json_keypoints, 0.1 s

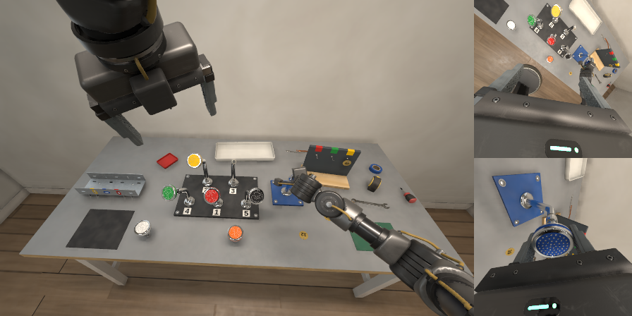R 656 -226 209, 72 -16 -67, 69 21 69, 64. L 378 112 670, 38 0 -93, 44 -88 18, 110. Base. Head 3 45. Camera 132 4 838, 71 3 -70, 5 -100 0
{"right": {"points": [569.3, -206.3, 289.8, 627.1, -234.8, 180.2, 684.9, -217.2, 238.2]}, "left": {"points": [332.7, 112.1, 781.1, 406.6, 54.9, 681.7, 349.0, 169.0, 658.1]}, "base": [0.0, 0.0, 0.000], "head": [0.048, 0.778]}

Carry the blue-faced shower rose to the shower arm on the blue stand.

{"right": {"points": [568.6, -206.6, 292.2, 621.0, -237.7, 177.6, 689.3, -215.5, 245.4]}, "left": {"points": [332.1, 112.2, 781.3, 406.0, 54.9, 681.9, 348.4, 169.0, 658.3]}, "base": [-0.1, 0.0, 0.000]}
